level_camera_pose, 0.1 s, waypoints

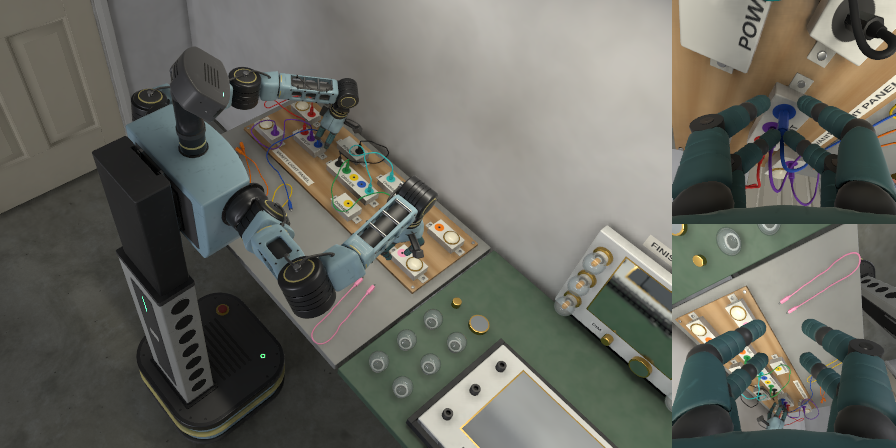R 229 1197 872, -5 99 13, -95 0 -31, 31, tips 19 -24 131, 19 24 131, -19 24 131, -19 -24 131. L 65 1427 1460, -25 96 11, -39 0 -92, 23, tips 19 19 131, 19 -20 131, -19 -10 130, -19 7 128. Base. Camera 1500, 6 79 61, 100 -7 0
R557799468495599513405500469031t500500500i500500500m500500500r500500500 L516857615475596511461500408023t500500500i500500500m500500500r500500500 B500500500

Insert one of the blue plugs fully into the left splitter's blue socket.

R557799468495599513405500468031i500501500 L516856615475596511461500408028t500503500i500498500m500483501r500522503
